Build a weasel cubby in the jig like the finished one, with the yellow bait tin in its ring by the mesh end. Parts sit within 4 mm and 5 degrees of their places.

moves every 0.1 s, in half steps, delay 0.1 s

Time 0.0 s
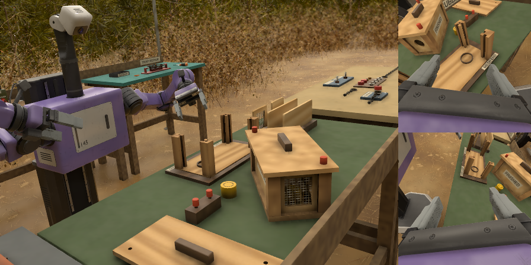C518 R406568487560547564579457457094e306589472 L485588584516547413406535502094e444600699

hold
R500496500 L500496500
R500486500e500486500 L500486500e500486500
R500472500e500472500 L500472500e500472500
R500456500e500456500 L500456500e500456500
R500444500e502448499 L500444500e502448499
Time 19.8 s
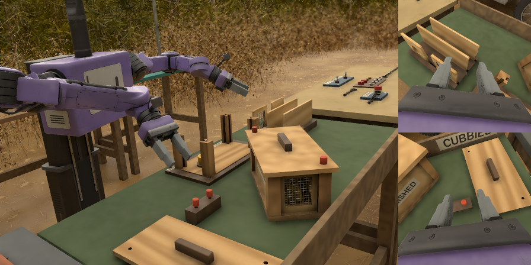C518 R480590466553566447429500429049e382531451 L542580616585552493488507401051e460550696

R475510378500490500497 L524522524494454508500
R477514383500490500500 L524522522492456509500
R478518394500490500500 L521522520492456509495
R484522419 L519520521492456509500
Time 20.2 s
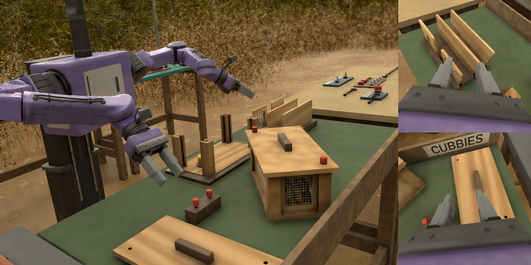C518 R476591446556566450434500425046e365538449 L546583620582556513513503401048e470539689

R489524447500496500500 L519520521494454508500
R494518475500498500500 L519520521494454508500
L519520519494456508496
L516520518492456509500
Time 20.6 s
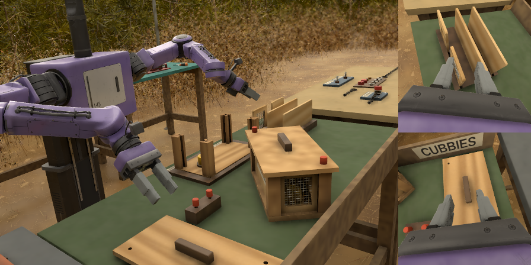C518 R473596432558567453437500422046e360541450 L550588624571562534543500410043e478532680

L514518518492456509500
L514518518492456509500
L513516515494460508497
L510514511496468508500
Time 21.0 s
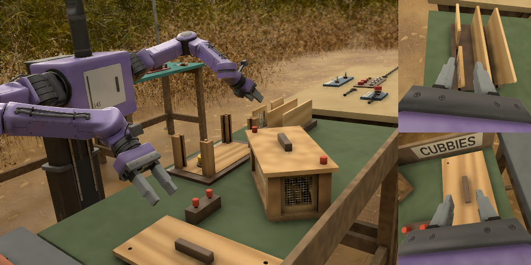C518 R473596432558567453437500422046e359541450 L553591628556567549566499425039e483530671

L506508506497478505500
L504504505499488503500
hold
hold
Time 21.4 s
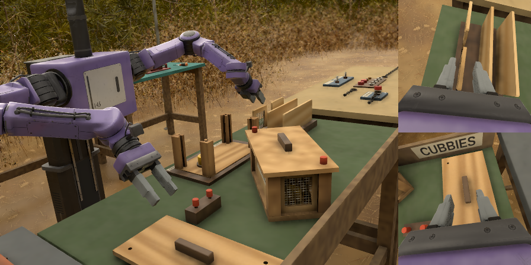C518 R473596432558567453437500422046e359541450 L555593629545570556577500437036e486529666

hold
L504520507
L508538512
L509556516
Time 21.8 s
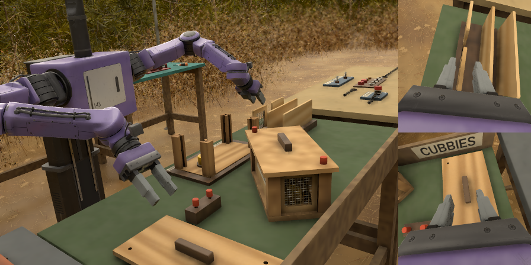C518 R473596432558567453437500422046e359541450 L555595630545570556578500437036e487530666

L509558514
L505554509
L504544505
L501528502
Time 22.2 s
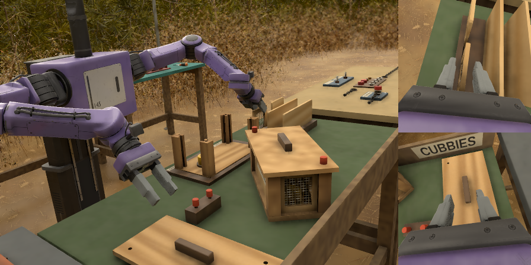C518 R473596432558567453437500422046e359541450 L557605632545570556578501437036e488534665

hold
hold
L500500500497500499464
hold
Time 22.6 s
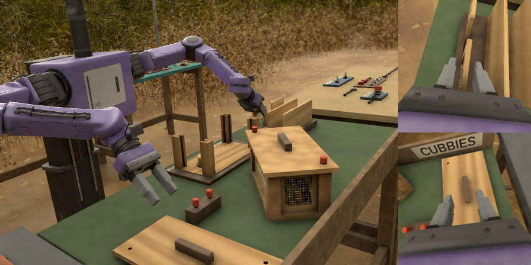C518 R473596432558567453437500422046e359541450 L557607632545570556578500437036e488535665

hold
hold
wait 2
L500478500
L500452500
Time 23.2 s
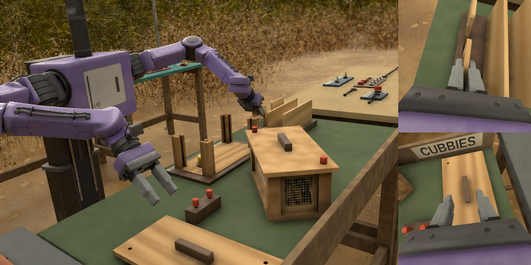C518 R473596432558567453437500422046e359541450 L557607632545570555578499437012e488535665

L500418500
L497396497502502499500
L489382487502506499500
R500500500 L479382473502512499500
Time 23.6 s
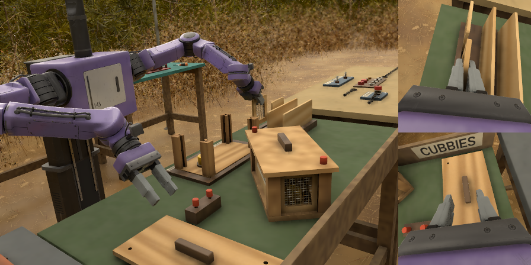C518 R473596432558567453437500422046e360541450 L557595632546570555577499437012e486531667

L461394452500522500500
L447412433501532502500
L436436418501540502500
L429454411500542500500
